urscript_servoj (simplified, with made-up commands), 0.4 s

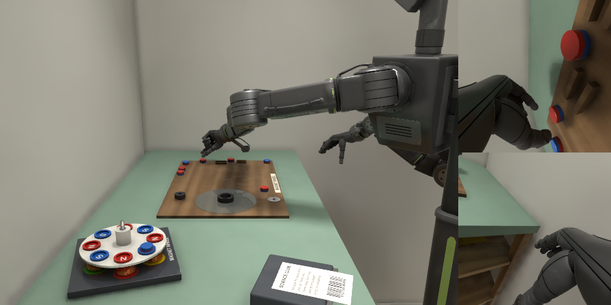R joints -10 12 -7 135 12 -71 23, 430 -147 13, 20 29 -93, 98 -5 20, 81, tips 13 -10 103, 18 89 104, 3 90 105, -11 90 102, -24 88 86. L joints 78 38 -100 80 18 -53 27, 694 262 44, 41 65 -64, -84 54 0, 20, tips 13 -17 105, 13 -62 106, 6 -36 62, -8 -34 55, -18 -33 50. Torso joints 715. Base. Camera -411 1044 430, 75 -61 -27, -63 -77 -1
right: servoj([-0.1801, 0.2054, -0.1193, 2.3553, 0.2031, -1.2438, 0.3997])
right: rq_move(0)
right: set_thumb([0.013, -0.010, 0.103])
right: set_index([0.018, 0.089, 0.104])
right: set_middle([0.003, 0.090, 0.105])
right: set_ring([-0.011, 0.090, 0.102])
right: set_little([-0.024, 0.088, 0.086])
left: servoj([1.3577, 0.6595, -1.7406, 1.3879, 0.3183, -0.9169, 0.4766])
left: rq_move(191)
left: set_thumb([0.013, -0.017, 0.105])
left: set_index([0.013, -0.062, 0.106])
left: set_middle([0.006, -0.036, 0.062])
left: set_ring([-0.008, -0.034, 0.055])
left: set_little([-0.018, -0.033, 0.050])
set_torso([0.715])
set_base([0.000, 0.000, 0.0000])

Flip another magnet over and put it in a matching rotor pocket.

left: servoj([1.3190, 0.6415, -1.7402, 1.3511, 0.2787, -0.8943, 0.5063])
left: set_thumb([0.013, -0.016, 0.105])
left: set_index([0.013, -0.063, 0.106])
left: set_middle([0.005, -0.036, 0.062])
set_base([0.000, 0.000, -0.0003])
